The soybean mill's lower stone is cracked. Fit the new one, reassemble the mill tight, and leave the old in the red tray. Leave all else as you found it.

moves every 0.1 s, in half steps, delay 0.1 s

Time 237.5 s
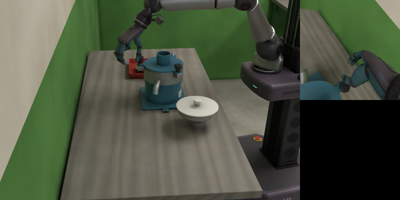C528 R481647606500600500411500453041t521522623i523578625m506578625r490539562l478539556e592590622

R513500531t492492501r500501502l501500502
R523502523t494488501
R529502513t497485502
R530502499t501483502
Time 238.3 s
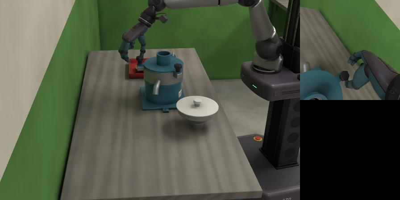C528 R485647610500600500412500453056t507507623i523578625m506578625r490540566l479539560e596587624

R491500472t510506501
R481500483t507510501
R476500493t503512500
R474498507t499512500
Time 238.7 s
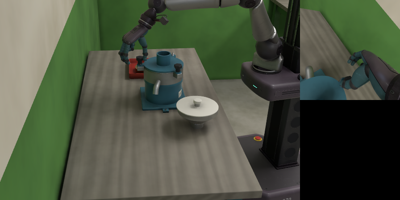C528 R485647605500600500412500453059t520504625i523578625m506578625r490540566l479539560e596588622

R475498517t496511500
R481498527t493510500
R490498535
R502498536t489501500
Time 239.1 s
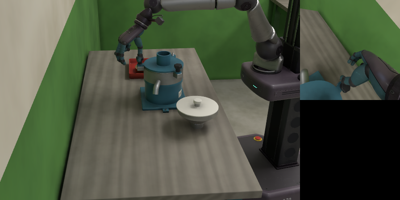C528 R481647606500600500412500453045t525518624i523578625m506578625r490540566l479539560e592590622

R512500534t487496500
R521500527t488490500
R529502517t490484501
R532502501t496481501
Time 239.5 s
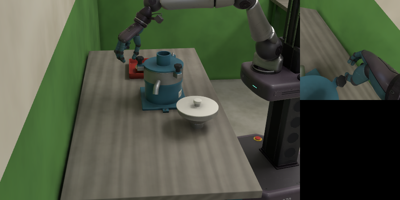C528 R481647611500600500411500454033t513530622i523578625m506578625r490540566l479539560e592589624

R529502487t501481501e522492489
R521500479t506485501
R513500471t510492501
R501498472t511498501
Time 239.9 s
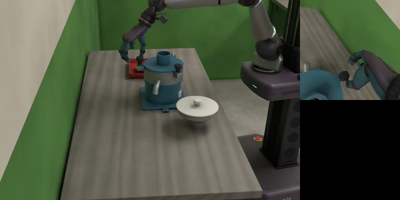C528 R485647610500600500412500453055t504508623i523578625m506578625r490540566l479539560e596587623

R489500472t510504501
R479500481t509508501
R474500491t505511501
R472498505t501514500
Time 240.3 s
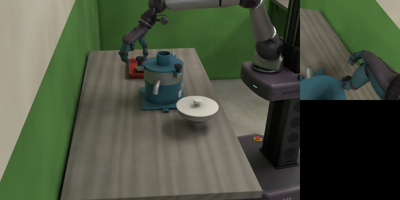C528 R485648605500600500412500453062t518501624i523578625m506578625r490540566l479539560e595588621

R475498517t497515500
R481498527t494514500
R490498537t491509500
R502500536t489503500
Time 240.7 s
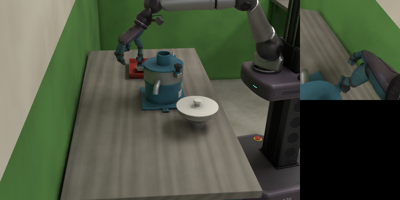C528 R481647605500600500412500453045t525518624i523578625m506578625r490540566l479539560e592590622

R514500533t488497500
R523502525t489491500
R529502515t491485501
R530502501t496481502
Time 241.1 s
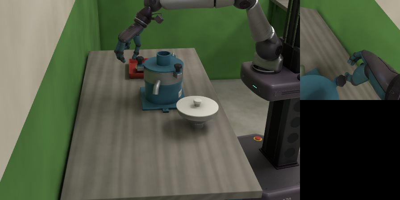C528 R481647611500600500411500454033t513530622i523578625m506578625r490540566l479539560e592589624

R528502491t501481502
R521500487t506484501
Rt510490501
Rt511497501
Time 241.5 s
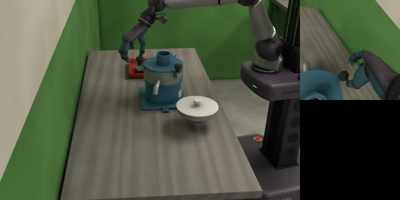C528 R485648611500600500412500453054t505510623i523578625m506578625r490540566l479539560e596586624

Rt509502501
Rt507505500
Rt504507500
Rt503509500
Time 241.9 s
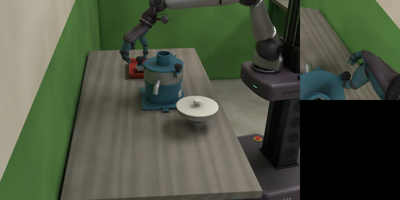C528 R486648610500600500412500453058t517505624i523578625m506578625r490540566l479539560e597586624

Rt502510500
Rt501512500
Rt501513500
Rt501514500
Rt501515500
Rt500516499
Rt500517499
Rt500519499
Rt500520498
Rt500521498
Rt500521498
Rt500522497
R496498492t500523497
R497500484t500524497
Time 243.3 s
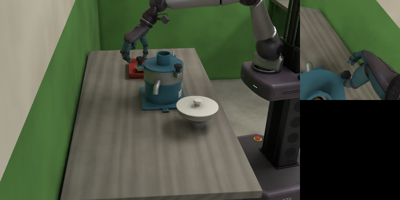C528 R487648610500600500412501453054t516509625i523578625m506578625r490540566l479539560e597586624

R493500476t500525497e495510482
R485500473
R475500477t501527496
R470500491
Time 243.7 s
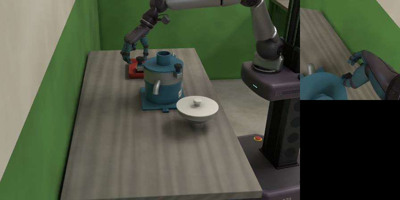C528 R487648607501600500412500453051t519513625i523578625m506578625r490540566l479539560e597587622

R472498505t496510497
R479498513t498489502
R485496519t499482503
R489498527t500483503
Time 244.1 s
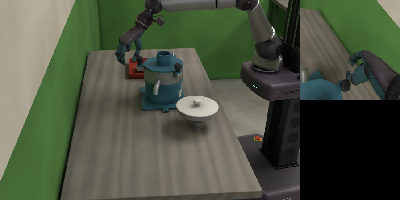C528 R481648606500600500412500453030t515533621i523578625m506578625r490540566l479539560e592590621

R499500528t500489501
R509500532t497488501
R519502527t496486501
R529502521t496482502
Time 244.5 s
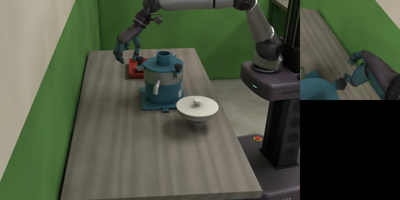C528 R480647609500600500412500453036t517527623i523578625m506578625r490540566l479539560e591590623

R532502507t499479502
R534504492t503478502
R527502481t507483501
R519500473t509492500
